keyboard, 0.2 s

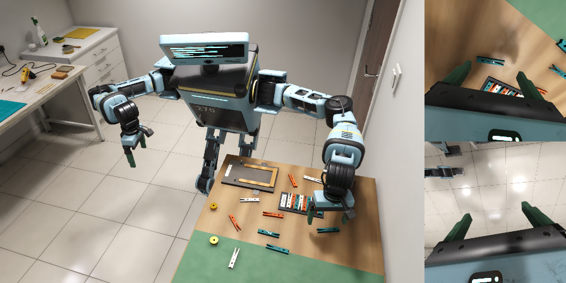R -354 810 968, 0 100 1, -18 1 -98, 110. L 323 856 643, -1 100 1, -100 -1 3, 100. Base. Camera 913, -4 62 79, 100 6 0

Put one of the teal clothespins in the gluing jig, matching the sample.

L> d10 f16 s5 q2
